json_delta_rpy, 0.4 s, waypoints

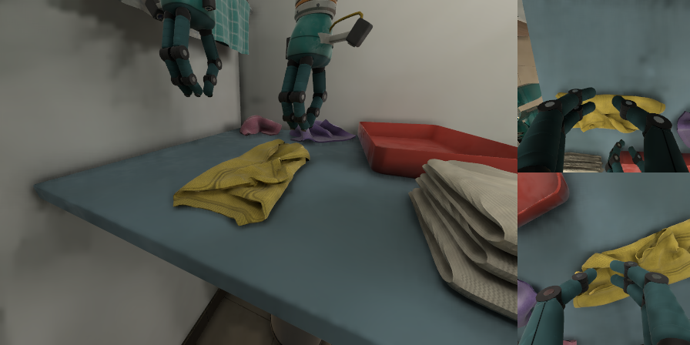R 533 44 87, 1 0 -100, -88 47 -1, 18, tips 0 -18 145, 12 17 146, -12 17 146. L 486 227 144, 0 0 -100, 99 -12 0, 23, tips 0 21 146, 12 -19 147, -12 -19 147. Base. Head 17 23. Camera 191 27 123, 88 27 -39, 29 -96 0

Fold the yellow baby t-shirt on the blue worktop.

{"right": {"position": {"x": 46.4, "y": -40.5, "z": 6.0}, "rotation": {"roll": 0.0, "pitch": -0.1, "yaw": -22.6}, "grip": 0.20, "thumb": {"thumb_x": 0.0, "thumb_y": -3.5, "thumb_z": 1.2}, "index": {"index_x": 0.0, "index_y": 3.4, "index_z": 1.0}, "middle": {"middle_x": 0.0, "middle_y": 3.6, "middle_z": 1.0}}, "left": {"position": {"x": 106.4, "y": -31.6, "z": -34.1}, "rotation": {"roll": 0.6, "pitch": -0.3, "yaw": 0.1}, "thumb": {"thumb_x": 0.0, "thumb_y": 0.0, "thumb_z": 0.1}, "index": {"index_x": 0.0, "index_y": -0.1, "index_z": 0.0}, "middle": {"middle_x": 0.0, "middle_y": -0.3, "middle_z": 0.1}}}
